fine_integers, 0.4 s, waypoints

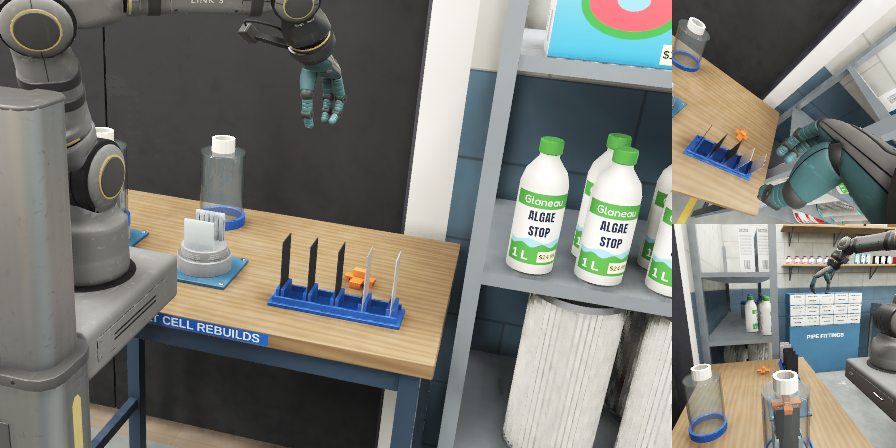R 203 -313 394, 0 0 -100, 95 -31 0, 38, tips 13 14 105, 18 64 106, 3 65 105. Base. Camera -861 -577 657, 91 19 -37, 24 -97 8
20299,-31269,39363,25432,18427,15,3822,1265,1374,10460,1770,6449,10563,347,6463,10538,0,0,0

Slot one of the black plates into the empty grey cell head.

23732,-29394,35077,27971,14280,11,1810,1266,2371,10460,1771,5310,10573,347,5323,10548,-8,5,2
